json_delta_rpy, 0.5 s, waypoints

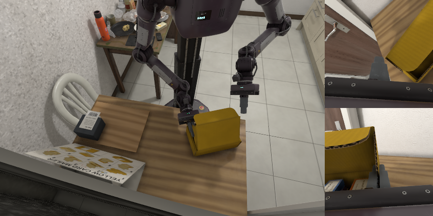R 466 -122 111, 100 1 -4, 1 -100 -2, 2. L 447 104 220, 78 -17 -60, -59 -54 -61, 0. Base. Camera 804 -309 906, -55 6 -83, 18 98 -5

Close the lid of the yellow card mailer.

{"right": {"position": {"x": 0.0, "y": 0.9, "z": -0.7}, "rotation": {"roll": 0.3, "pitch": 0.1, "yaw": 0.3}, "grip": 0.04}, "left": {"position": {"x": 35.3, "y": -24.4, "z": -3.0}, "rotation": {"roll": 7.3, "pitch": 10.2, "yaw": -18.6}}, "base": {"forward": 0.1, "left": 0.0, "turn_left": 0.0}}
